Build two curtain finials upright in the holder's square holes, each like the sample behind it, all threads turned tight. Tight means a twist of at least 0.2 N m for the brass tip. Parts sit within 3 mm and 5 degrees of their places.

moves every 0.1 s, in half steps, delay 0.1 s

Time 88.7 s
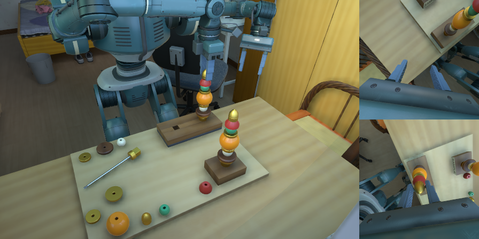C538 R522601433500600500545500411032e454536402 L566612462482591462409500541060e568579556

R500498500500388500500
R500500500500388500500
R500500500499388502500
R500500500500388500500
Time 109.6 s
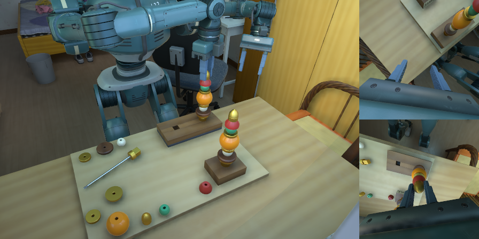C538 R522602433500600500565500576025e456549398 L566612462482591462409500541060e568579556

R500500500501610498500
R500500500500610500500e497478505
R502500501498612499500
R500500500498612499500
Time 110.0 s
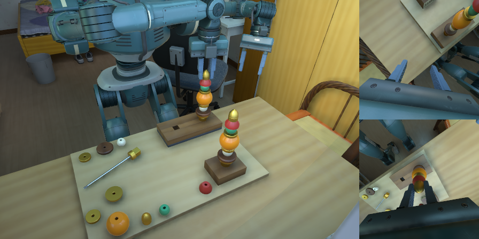C538 R522602433500600500600500504025e455546399 L566612462482591462409500541060e568579556

R500500500498610499500
R500500500501610498500
R500500500501612498500
R502500501500612500500e497472512
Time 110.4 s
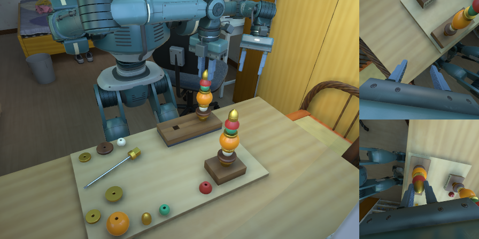C538 R522602433500600500571500430025e455542400 L566612462482591462409500541060e568578556

R502500501500610500500
R500500500498598499510
R500500500500532500507
R500500500500460500500
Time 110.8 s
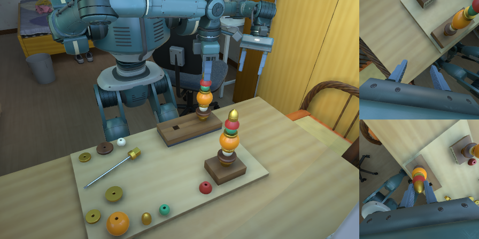C538 R522602433500600500501500400027e454536402 L566612462482591462409500541060e568579556

R500502500500424500500
R500500500500422500500
R500500500500450500500
hold
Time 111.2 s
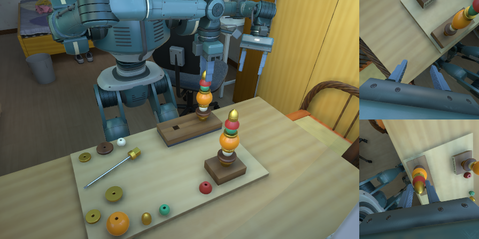C538 R522602433500600500540500409032e454539401 L566612462482591462409500541060e568579556

hold
R500500500500500500500
hold
R500500500500504500468
R500500500500530500500
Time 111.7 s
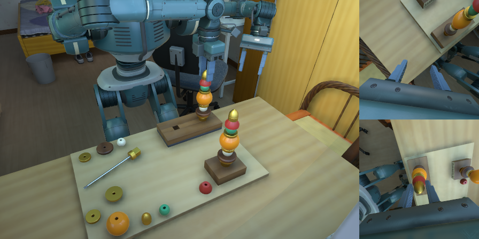C538 R522602433500600500548500412032e454540401 L566612462482591462409500541060e568579556

R500500500500556500500
R500500500500568500500
R500500500500570500500
R500500500500570500500
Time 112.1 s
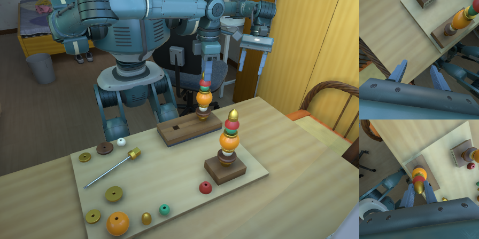C538 R522602433500600500510500400025e454538401 L566612462482591462409500541060e568579556

R500500500500568500500
R500500500500566500500
R500500500500564500500e499478513
R500500500500564500500
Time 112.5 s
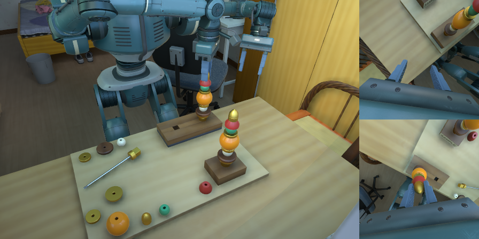C538 R522602433500600500461500408025e454535403 L566612462482591462409500541060e568579556

R499500502500564500500
R499500502500564500500
R502500501500562500500
R500500500500498500500
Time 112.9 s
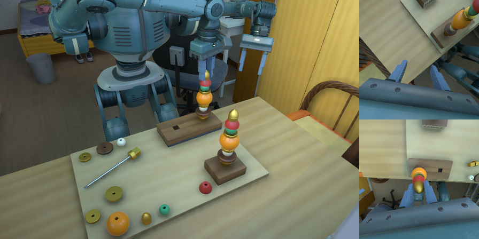C538 R522602433500600500424500435025e454531406 L566612462482591462409500541060e568579556

hold
hold
hold
hold
R500500500500512500500
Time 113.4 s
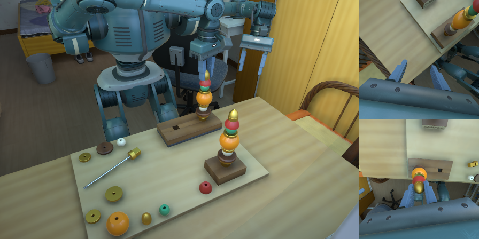C538 R522602433500600500428500431025e454531405 L566612462482591462409500541060e568579556

R500500500500528500500
R500500500500536500500
R500500500500536500500
R500500500500536500500
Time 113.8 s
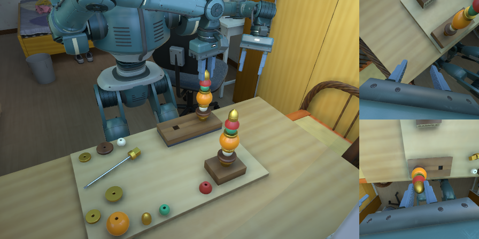C538 R522602433500600500418500443025e454530406 L566612462482591462409500541060e568579556

R500500500500534500500
R500500500500526500500
R500500500500518500500
R500500500500514500500
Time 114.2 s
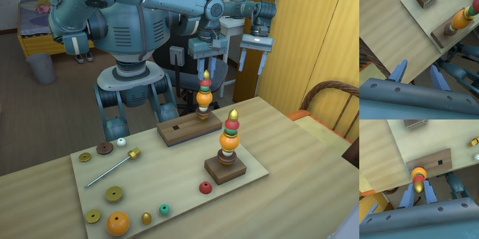C538 R522602433500600500407500463025e454528407 L566612462482591462409500541060e568579556

R500500500500514500500
R500500500500514500500
R500500500500512500500
R500500500500508500500
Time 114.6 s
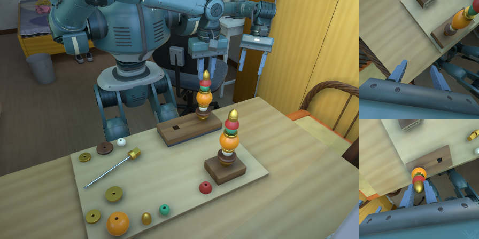C538 R522602433500600500404500472025e454527408 L566612462482591462409500541060e568579556

hold
hold
R500500500500500500511
hold
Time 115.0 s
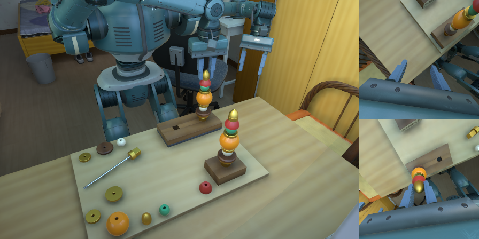C538 R522602433500600500403500475025e454527408 L566612462482591462409500541060e568579556

hold
hold
R500490500
R500472500
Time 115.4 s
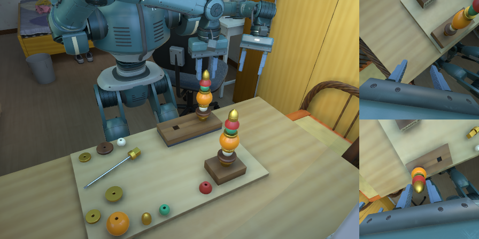C538 R522602433500600500403500475036e454527408 L566612462482591462409500541060e568579556

R500456500
R500448500500502500500
R490448494502506501500
R472454485506512501500
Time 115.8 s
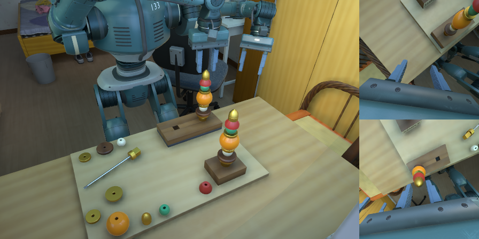C538 R522594433500600500403500476036e452524409 L566612462482591462409500541060e568579556

R446466469512520503510
R423474449516528501500
R411494439518534502500
R411524435519536500500
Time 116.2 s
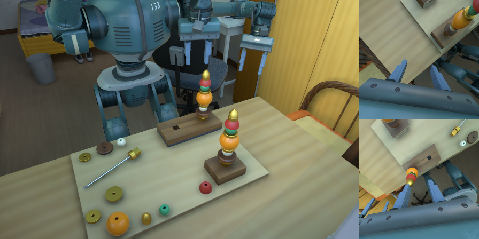C538 R511586426500600508401501490046e439521403 L566612462482591461409500541060e568579556

R419554437519534500500e405526448
R427574443519534500500e414536453
R436586448520536498500e423546457
R443592452519536496500
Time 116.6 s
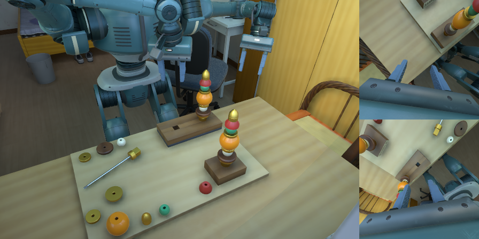C538 R493596413504598522401500516046e419526391 L566612462482591461409500541060e568579556

R443596455518536495500
R442594454516536493500
R440592453517534492500
R439590455515534491500
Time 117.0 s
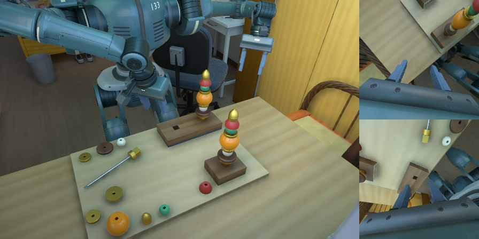C538 R481616404515593533409500542046e402538384 L566612462482591462409500541060e568579556

R435586457515534491500
R437576458514532490500
R445562463511528490500e420562514
R459544472507520493500e442552513
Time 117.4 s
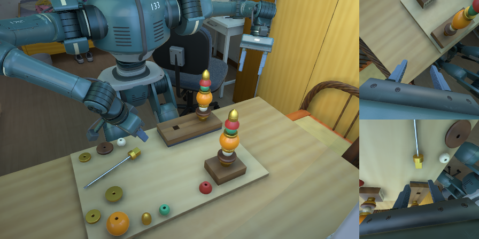C538 R467634394531587538422500563046e384552383 L566612462482591462409500541060e568579556

R476524482505512496500
R491510492
hold
hold
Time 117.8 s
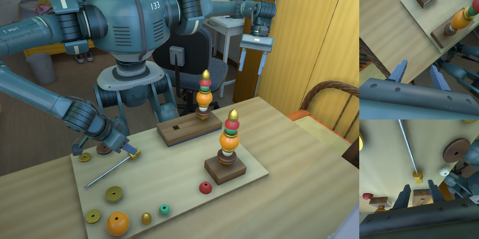C538 R461640390538584538429500571046e375560385 L566612462482591462409500541060e568578556

hold
hold
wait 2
R501510503
R501522503
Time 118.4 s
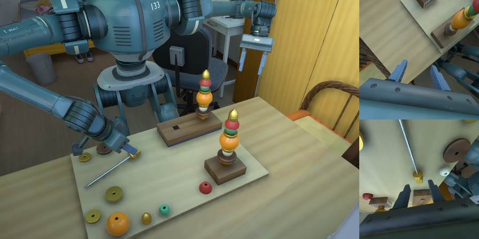C538 R461640390538585537429500571046e376559385 L566612462482591462409500541060e568578556

R501536503500498500500
R502542501
R502538501
R500528500500500500472
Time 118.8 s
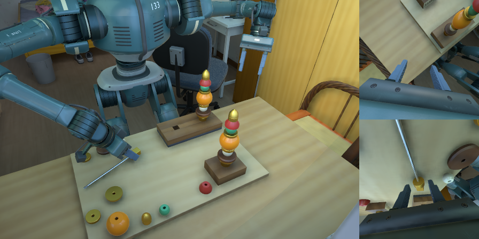C538 R462648391537585538429500570046e378563384 L566612462482591462409500541060e568578556

R500516500
R500506500
hold
hold
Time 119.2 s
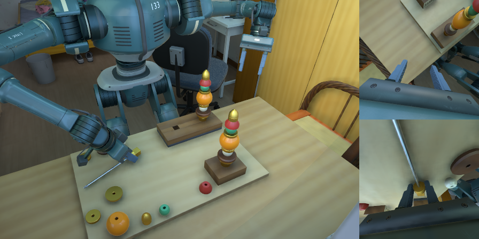C538 R462651391538585538429500570029e379565383 L566612462482591462409500541060e568578556

R500480500
R501462503499498502500
R504456505495492504500
R505462508492480505500
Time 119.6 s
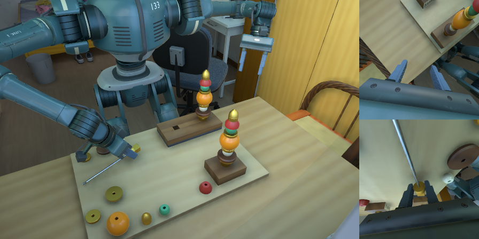C538 R462646391536585538428500569029e378563384 L566612462482591462409500541060e568578556

R507466511490464508500
R509468513486450510500
R510466514486440508500
R511466516490436505500e556472490
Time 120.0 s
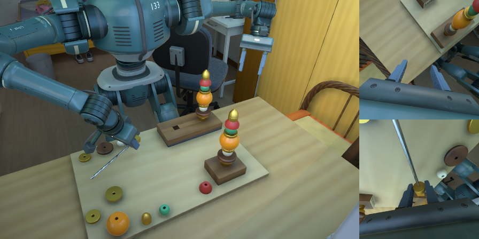C538 R463639394520590538411500545029e384557382 L566612462482591462409500541060e568578556

R514468518493436503500
R516468520497436501500
R518470523500436500500
R518472523502436501500
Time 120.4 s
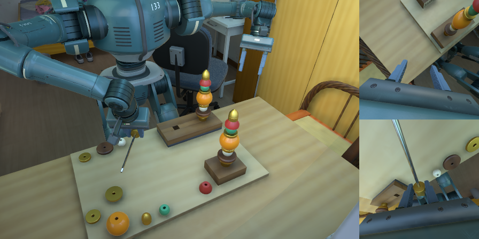C538 R466632397500592539400500498029e396553380 L566612462482591462409500541060e568579556

R520474524503436502500
R521476523503436499500
R523480524501436498500
R524482522498436499500
